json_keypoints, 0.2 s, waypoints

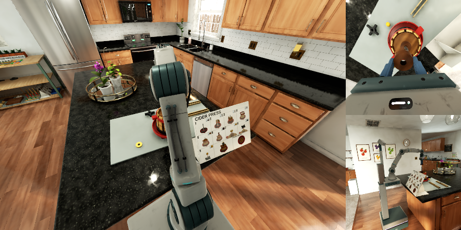R 583 -191 338, 1 0 -100, -79 -62 -1, 50. Base. Head -31 41. Camera -5 106 718, 65 -39 -65, -51 -86 0
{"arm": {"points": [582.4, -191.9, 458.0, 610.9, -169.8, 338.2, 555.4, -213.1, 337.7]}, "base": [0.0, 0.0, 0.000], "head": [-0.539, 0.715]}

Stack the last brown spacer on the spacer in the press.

{"arm": {"points": [575.1, -199.5, 446.7, 599.0, -180.8, 326.7, 551.2, -218.2, 326.7]}, "base": [0.2, 0.0, -0.001], "head": [-0.528, 0.716]}
